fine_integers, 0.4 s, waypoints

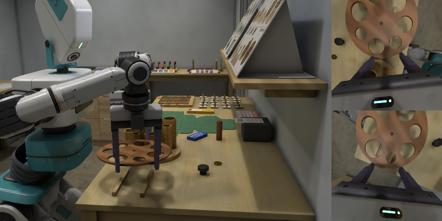R 408 -375 100, -4 11 -99, 97 25 -1, 93. L 352 -160 99, 3 -11 -99, -97 -25 0, 93. Base. Camera 579 -1248 458, -10 97 -23, 99 10 -2
40815,-37545,10006,-18624,-24102,-970,9254,35164,-16010,9864,24268,-18780,1424,9294,0,0,0

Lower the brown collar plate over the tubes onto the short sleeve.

38501,-34143,15552,-21208,-21768,-1451,9180,37797,-13321,15580,21849,-21132,1505,9223,-2,1,0
